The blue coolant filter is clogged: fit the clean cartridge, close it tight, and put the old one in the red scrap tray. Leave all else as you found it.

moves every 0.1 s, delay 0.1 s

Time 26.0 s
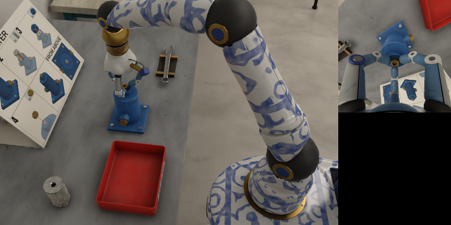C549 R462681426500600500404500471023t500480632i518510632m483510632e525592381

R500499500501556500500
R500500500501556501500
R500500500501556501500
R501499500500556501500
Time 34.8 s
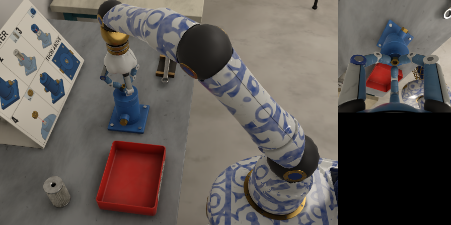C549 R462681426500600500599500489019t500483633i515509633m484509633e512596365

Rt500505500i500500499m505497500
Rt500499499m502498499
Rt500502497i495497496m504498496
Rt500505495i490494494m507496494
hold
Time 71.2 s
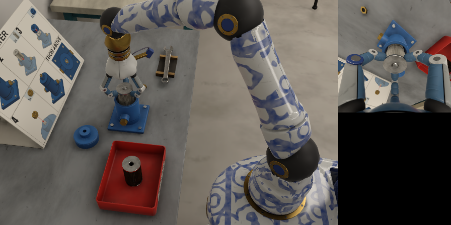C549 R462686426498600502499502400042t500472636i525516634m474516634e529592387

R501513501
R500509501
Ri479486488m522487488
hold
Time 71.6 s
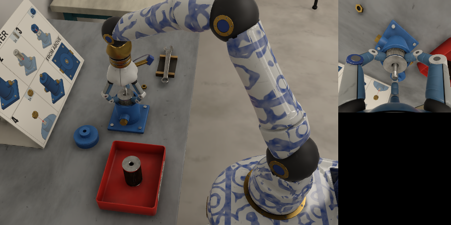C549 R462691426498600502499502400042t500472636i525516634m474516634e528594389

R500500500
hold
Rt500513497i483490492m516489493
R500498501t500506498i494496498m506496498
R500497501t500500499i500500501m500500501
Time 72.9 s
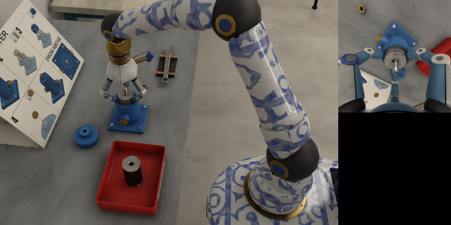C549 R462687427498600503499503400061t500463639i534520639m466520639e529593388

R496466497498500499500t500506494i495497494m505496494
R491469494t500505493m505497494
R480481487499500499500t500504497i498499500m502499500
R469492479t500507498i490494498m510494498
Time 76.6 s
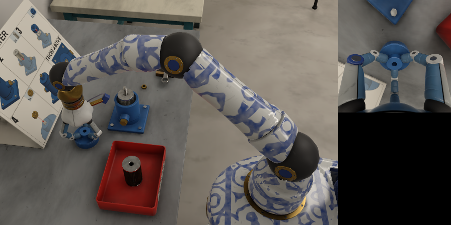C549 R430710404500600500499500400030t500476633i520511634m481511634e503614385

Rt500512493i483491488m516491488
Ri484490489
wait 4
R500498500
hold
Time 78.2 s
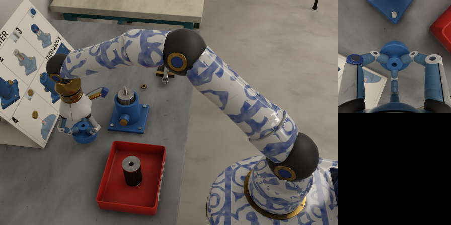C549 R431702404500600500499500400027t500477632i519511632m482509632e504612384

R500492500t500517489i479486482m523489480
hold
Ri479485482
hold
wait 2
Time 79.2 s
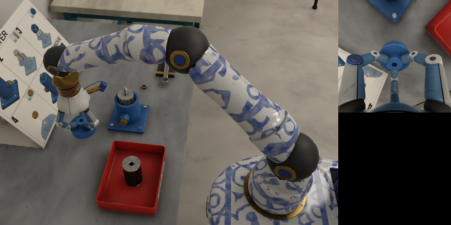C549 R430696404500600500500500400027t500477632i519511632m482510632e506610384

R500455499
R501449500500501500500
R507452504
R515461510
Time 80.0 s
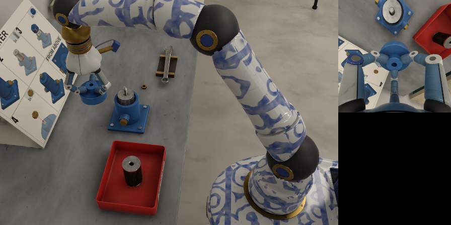C549 R444668414500600500499500400027t500477632i519511632m482510632e518597383

R539504526
R531503520
R521502514
R512501508i480484482
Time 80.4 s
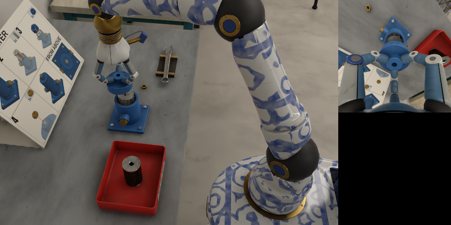C549 R460669425500600500499500400027t500477632i519511632m482510632e529591385

R505500503
hold
hold
R500499500
hold
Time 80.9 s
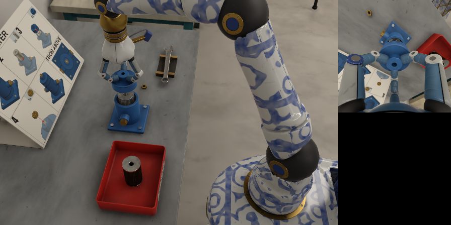C549 R462670426500600500499500400027t500477632i519511632m482510632e531590385

R500503500
R500508500501499500500
R500511500
R499511500501500499500
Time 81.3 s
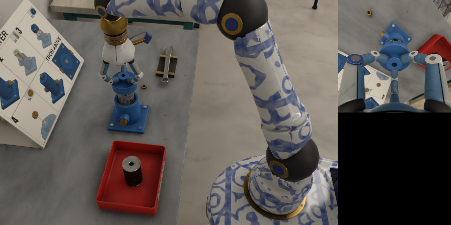C549 R462672426500600501500501400027t500477632i519511632m482510632e531590385

R500510500
R500508499
R500507500
R500507500
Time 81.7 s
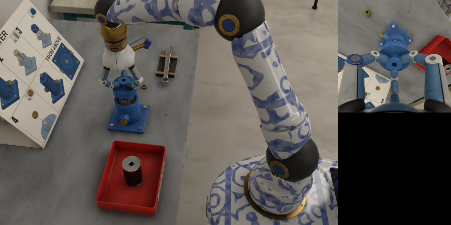C549 R462676426501600502500502400027t500477632i519511632m482510632e530591386

R500508500
R500508500
R500511501
R500511500
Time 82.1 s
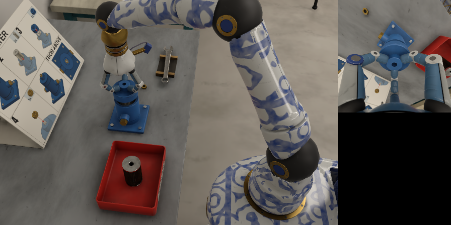C549 R462681426501600502500502400027t500477632i519511632m482510632e529592387

R500509501
R500507501
hold
hold
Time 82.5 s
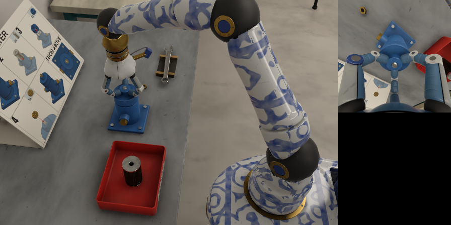C549 R462685426501600502500502400027t500477632i519511632m482510632e528593388

hold
R500500501t500509495i489491492m513494491
Rt500501500i499500500m501500500
Rt500499500i501500500m499500500
Rt500498500i501501500m498500500
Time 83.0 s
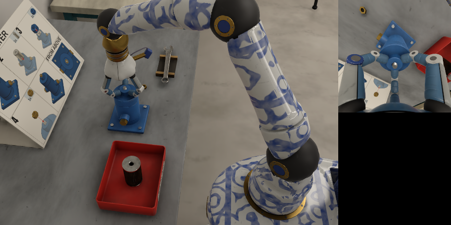C549 R462685426501600502499502400029t500477632i520511632m482511632e528593388

Rt500497500i501500500m498500500
Rt500497500i502501500m498501500
Rt500493500i506504500m492505500
Rt500495500i507504499
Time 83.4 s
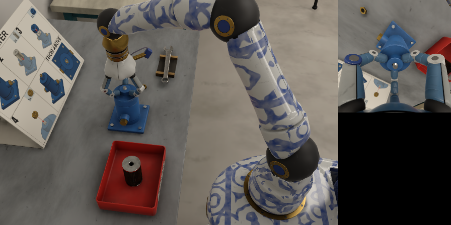C549 R462685426501600502499502400034t500474632i522512633m479511633e528593388

Ri504503500m495503500
hold
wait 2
R500497500
R500492500
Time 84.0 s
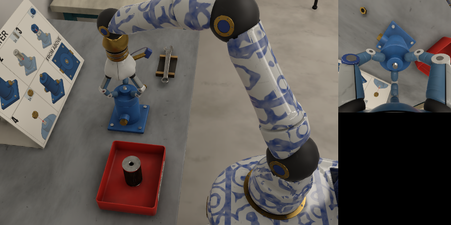C549 R462685426501600502500502400046t500469632i527516633m473515633e528593388

R501484500499500501500
R501474500
R502473506t500504501i496497500m505498500
R505481516499500500500t500509501
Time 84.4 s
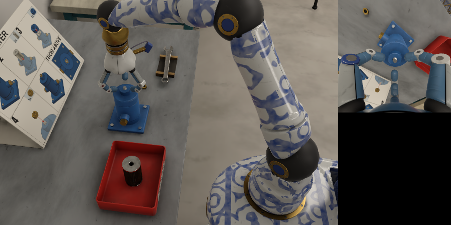C549 R462678426500600501500501400046t500469632i527516633m473515633e530591386

R509492529t500506500i496497500m505498500
R512499542t500505500i496498500m504497500
R515503550500499499500i496498500m503498500
R516506554t500501499i497498498m503498498
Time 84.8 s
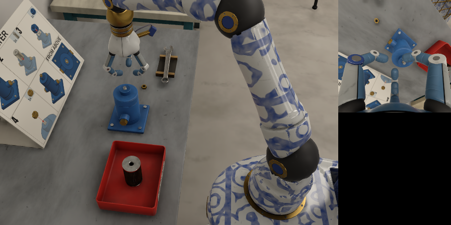C549 R466673439500600500500500400034t500476633i523513633m478513633e530594392

R515514549t500506496i490494494m510494494
R512527538t500500499i498499499m502499499
R507539524t500504498i493496497m507496497
R503549511t500497502i503502503m496502503
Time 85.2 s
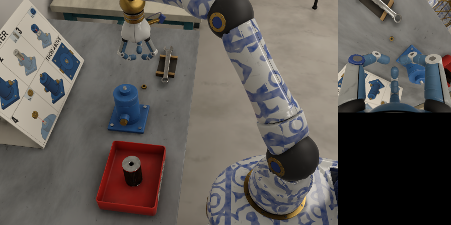C549 R472680460500600500501500400020t500481630i516509629m485509629e529603403

R500550502t500498502i503502503
R499543499m495503503
R500531499
R500520499500499500500
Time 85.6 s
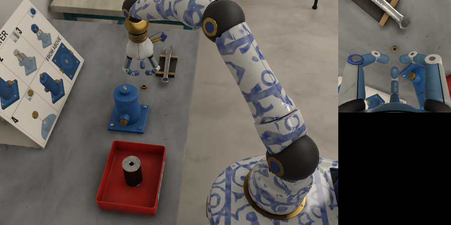C549 R473701463500600500500500400026t500478632i518510632m482510632e527610408

R500510500
R500504500
hold
hold
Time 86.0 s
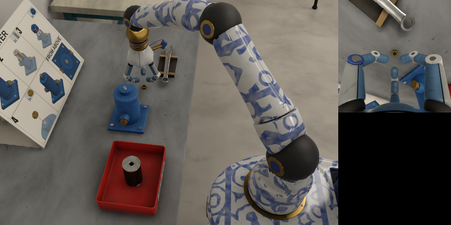C549 R473706463501600500501500400028t500478633i519511633m481511632e526612410

R500503499
R500507499
R500512500501501501500
R500515500
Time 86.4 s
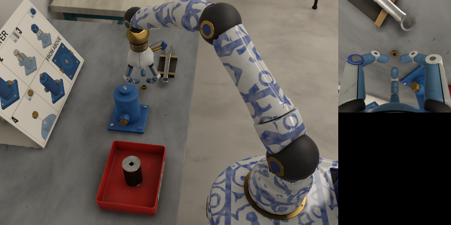C549 R473708462500600500501500400028t500478633i519511633m481511632e526613410

R500515500
R500514500
R500512500
R500509500
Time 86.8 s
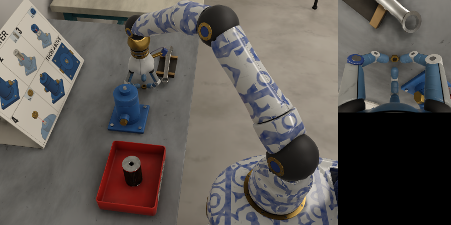C549 R473715462500600501500501400028t500478633i519511633m481511632e525615411

R500504500500500500500
hold
Rt500504500i498499500m502499500
R500500500t500506500i496498500m504498500
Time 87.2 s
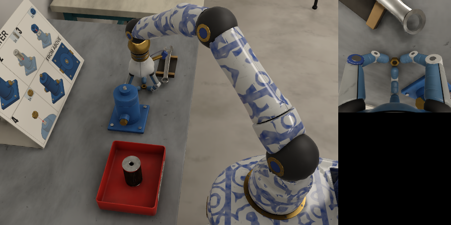C549 R473717462500600500500500400028t500478633i519511633m481511632e524616412

hold
Rt500504500i496498500m504497500
Rt500504500i496497500m504497500
Rt500504500i496497500m504497500
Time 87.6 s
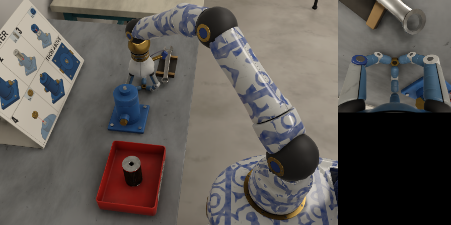C549 R473717462500600500500500400019t500483633i516509633m484509633e524616412

Rt500504500i495497500m504498500
Rt500501499i497499498m503499498
Rt500504497i493496495m506497495
Rt500507494i490494491m510494491
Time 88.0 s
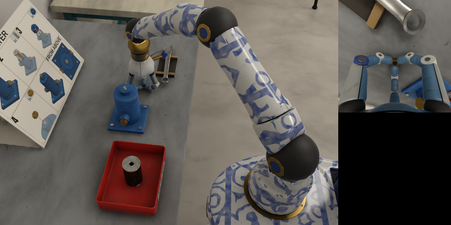C549 R473717462500600500500500400013t500486633i513508633m487507633e524616412

Rm510494492
R500499500
R500496500
R500491500
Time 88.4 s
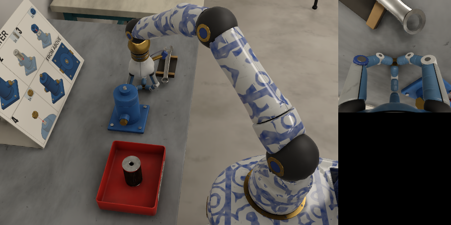C549 R473717462500600500500500400012t500487632i512507632m488507632e524616412

R500486500
R500482500
R500484500
R500489500
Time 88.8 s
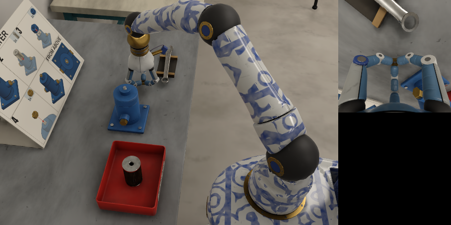C549 R473711462500600501500501400012t500487632i512507632m488507632e525614410

R500494500
hold
hold
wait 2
R500494500
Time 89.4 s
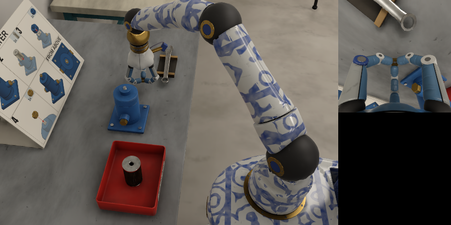C549 R473708462500600500500500400012t500487632i512507632m488507632e526612410

R500487500
R501477499
R501466499
R500454500
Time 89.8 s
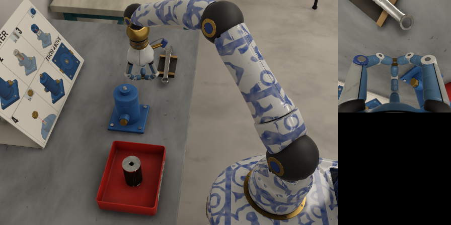C549 R473704462500600501500501400012t500487632i512507632m488507632e527610408

R499446499
R498447493499499499500
R496454485499497499500
R492470472500493500500
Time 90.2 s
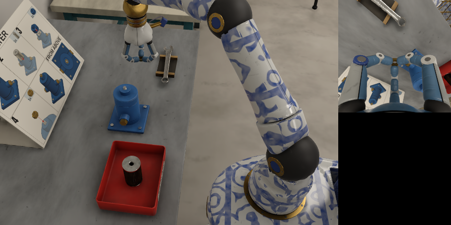C549 R473683462499600501501501400012t500487632i512507632m488507632e529604404

R488485459500490500500
R485496450499488500500
R485502448499487499500
R487503454499489499500
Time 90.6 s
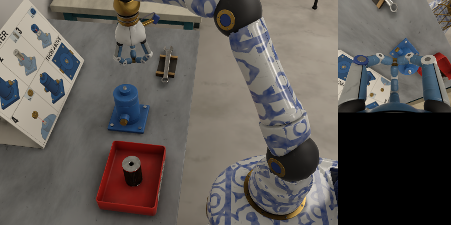C549 R468672444499600501515501401012t500487632i512507632m488507632e531595394

R489502464499491500500
R492501476499494500500
R496501486500497500500
R498501493500498500500
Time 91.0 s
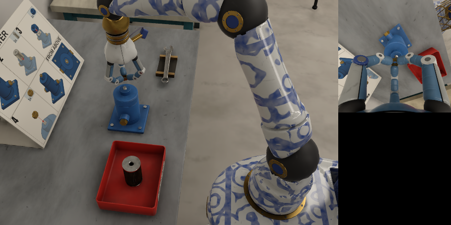C549 R463673428500600500529500404012t500487632i512507632m488507632e531591388

hold
R500500500499500500500
hold
hold
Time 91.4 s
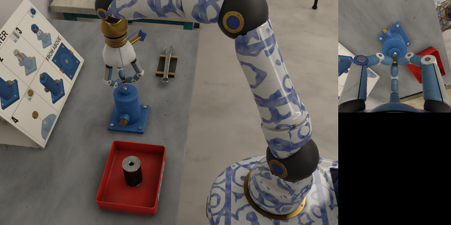C549 R462673426500600501531501405012t500487632i512507632m488507632e531591387

R500503500
R500508500
R500511500
R500511500
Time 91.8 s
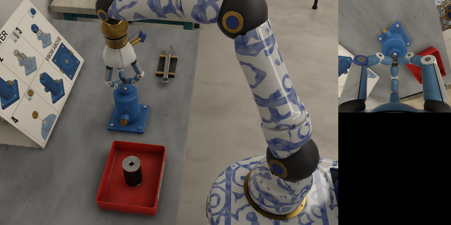C549 R462675426500600500530500405012t500487632i512507632m488507632e531591388

R500508500
R500505501
R500504500
R500503500500504500500
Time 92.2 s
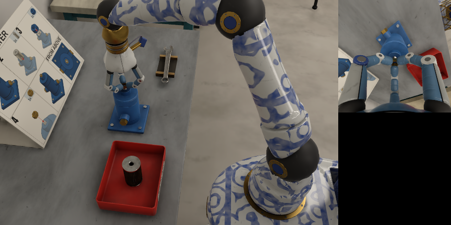C549 R462679426500600500530500405012t500487632i512507632m488507632e530592388

R500502500500524501500
R500501500501545501500
R500500500501554500500
R500500500500556501500
